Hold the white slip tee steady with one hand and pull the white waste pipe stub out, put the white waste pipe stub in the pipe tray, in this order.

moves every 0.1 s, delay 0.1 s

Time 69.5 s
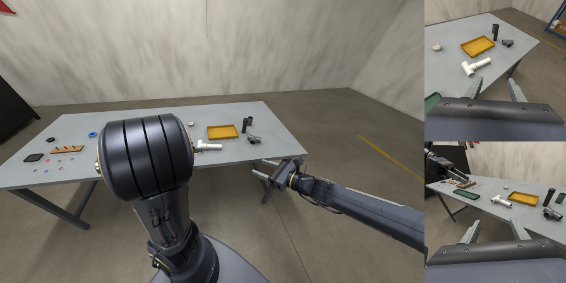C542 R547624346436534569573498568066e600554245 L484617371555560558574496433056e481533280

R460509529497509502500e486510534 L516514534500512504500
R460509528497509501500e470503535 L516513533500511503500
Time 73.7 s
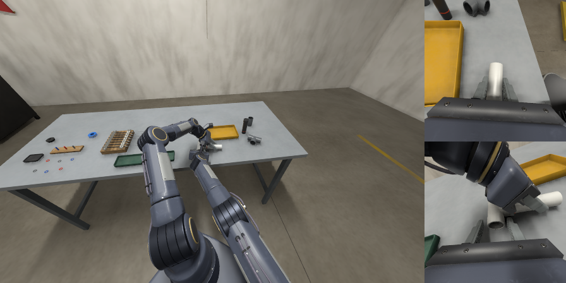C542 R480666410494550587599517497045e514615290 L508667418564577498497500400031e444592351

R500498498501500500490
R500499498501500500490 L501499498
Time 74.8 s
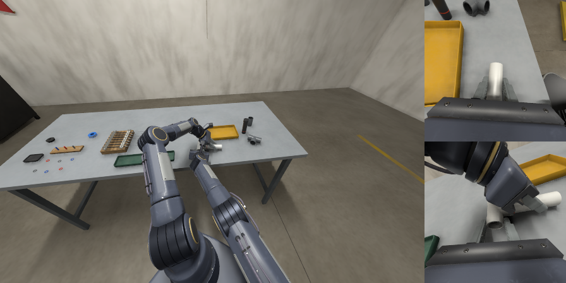C542 R481666410494550587599517497039e514615290 L508667418564577498497500400031e444592351

R496498496500494501500 L512498498500500498500
R493498496500493501500 L514498498500501497500
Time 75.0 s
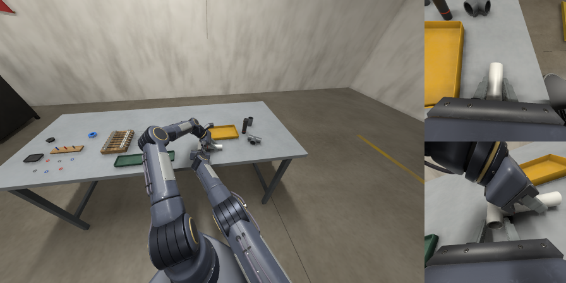C542 R482667410493550587599517499039e514613290 L509668418564577498498500400031e445592352

R491498495501492501500 L516498497
R490497495501492502500 L518498497501501497500
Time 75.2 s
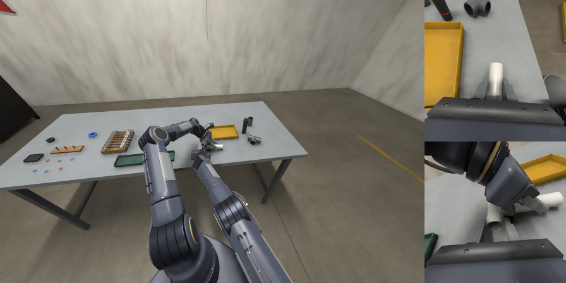C542 R482667410491550586599517501039e515612290 L510668418564576498498500400031e445592352

L520498497
L523498497500501496500
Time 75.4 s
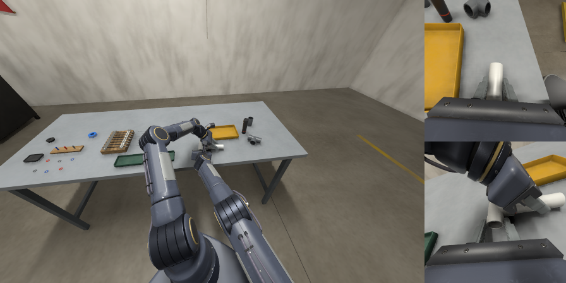C542 R483667410490550586599517502039e516611290 L511668418564577499498500400031e445592352

L525498497
R499499497 L515499498
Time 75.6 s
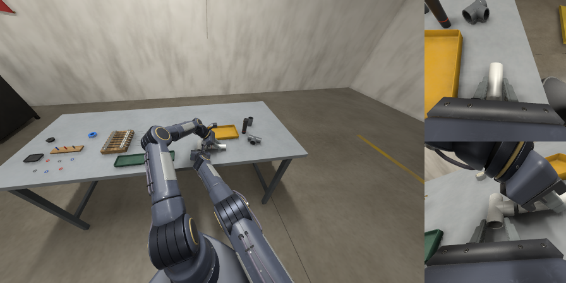C542 R479666409485549586598518506039e516610290 L517667418567574498497500400031e447593352

R502499499500502500500 L508490499500500502500
R502498500500505499500 L505481499500500504500e506490497
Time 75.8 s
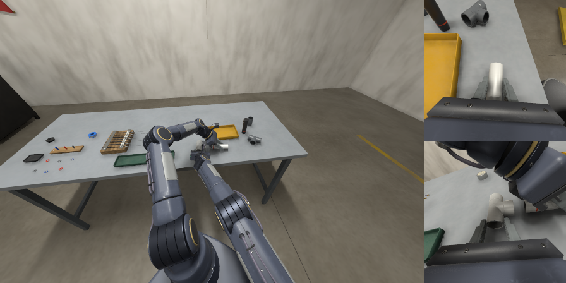C542 R480666409485549586598518507039e516610290 L519667418567574498497500400031e448593353

R502499500500507499500 L503471499
R502500499500507499500 L502467498
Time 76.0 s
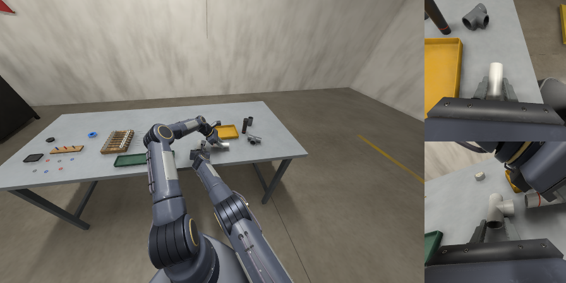C542 R480666410489550586598518502039e515611290 L520662418564576498497500400031e450590353

R502498498 L501477498
hold
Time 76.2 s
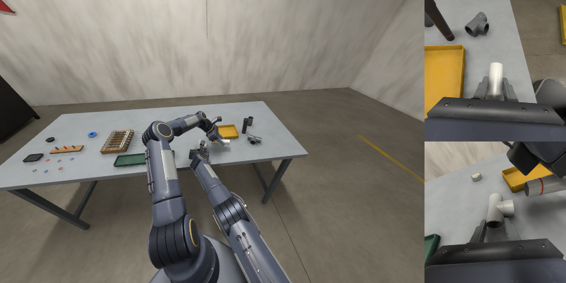C542 R480666410493550586599517498039e515614290 L520655418564577498497500400031e450587351

hold
hold
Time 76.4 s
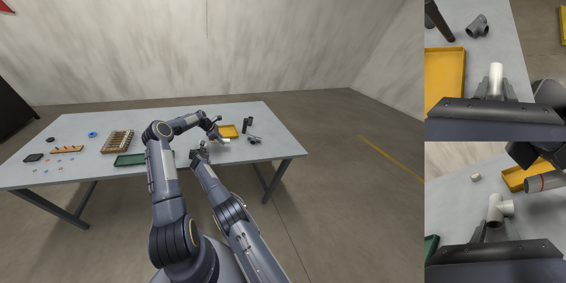C542 R480666410494550587599517498039e515614290 L520654418564577498497500400031e450586351

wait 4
R500498497
hold
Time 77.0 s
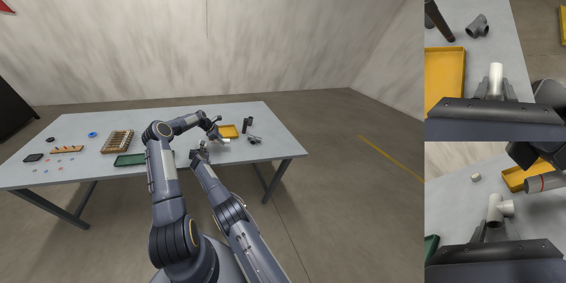C542 R480666410494550587599517498039e515614290 L520654418564576498497500400031e450586351

hold
hold
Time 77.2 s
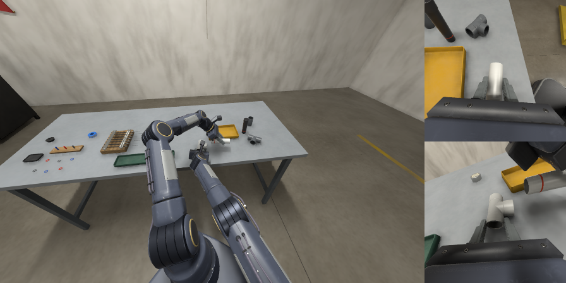C542 R480666410494550587599517498039e514614290 L520654418564576498497500400031e450586351

R501499498501501500527 L500497506501496500500
L500495515501492500500
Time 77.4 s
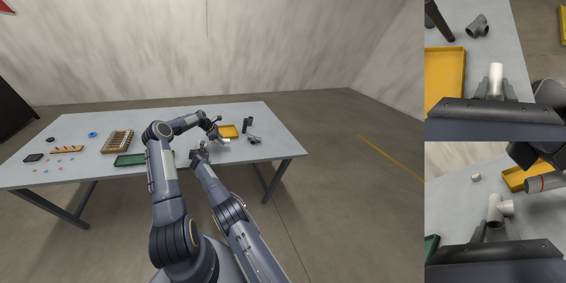C542 R480666410494550587599517498039e514614290 L520654418564576498497500400031e450586351

L500494524500487500500
R500496497 L500494531500484500500
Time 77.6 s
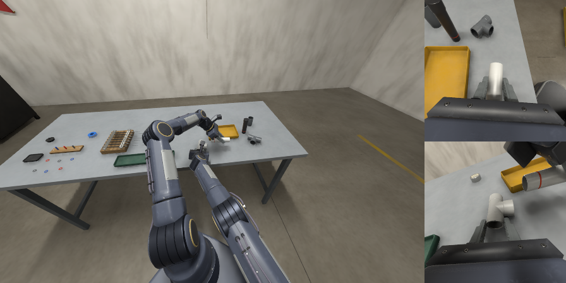C542 R480666410494549587599517497039e514614289 L520654421564576502503500400031e451586351

R501486493 L499493536500483500500
R502475487 L499493537501483500500
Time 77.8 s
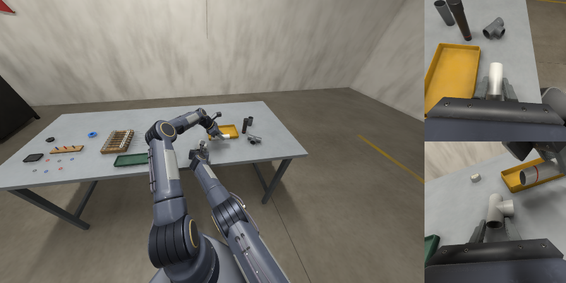C542 R480665410494549587599517497049e514614289 L520653428564576509515500401031e454587352

R508471480 L499494536501482500500
R515473474 L499496535501482500500
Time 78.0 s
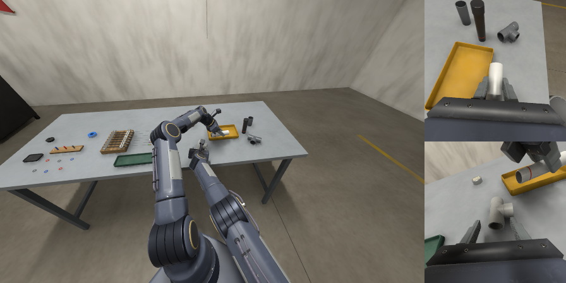C542 R481660407494549587598517497066e512605287 L520651436562576517527500404031e457588354

R524481470 L499497533501482500500
R531489468499500500500 L499499530500482501500
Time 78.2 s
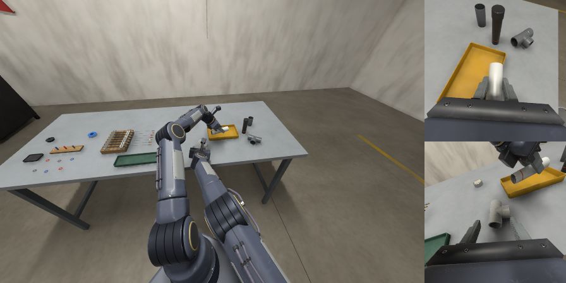C542 R483655402494549587598517497066e509594282 L520651444560576525540500408031e462591356

R533493468 L499501525500483501500
R532493470 L499505521501484500500
